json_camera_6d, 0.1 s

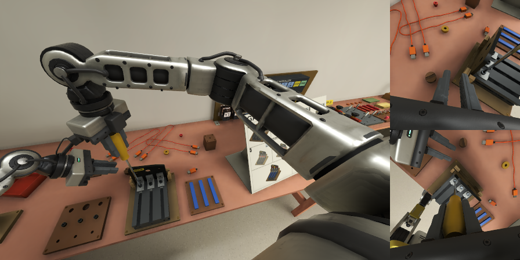R -207 49 357, 0 77 64, 30 -61 73, 25. L -297 136 472, 58 26 77, 58 53 -62, 18. Base. Camera 539, 0 -76 -64
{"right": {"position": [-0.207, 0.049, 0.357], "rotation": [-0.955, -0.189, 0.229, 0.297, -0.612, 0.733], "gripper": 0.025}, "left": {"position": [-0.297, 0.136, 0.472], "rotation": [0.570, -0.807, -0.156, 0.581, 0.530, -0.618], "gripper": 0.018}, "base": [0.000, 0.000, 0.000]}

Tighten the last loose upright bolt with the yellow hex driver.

{"right": {"position": [-0.207, 0.053, 0.360], "rotation": [-0.960, -0.178, 0.216, 0.280, -0.616, 0.737], "gripper": 0.015}, "left": {"position": [-0.297, 0.136, 0.472], "rotation": [0.570, -0.807, -0.156, 0.581, 0.530, -0.618], "gripper": 0.018}, "base": [0.000, 0.000, 0.000]}
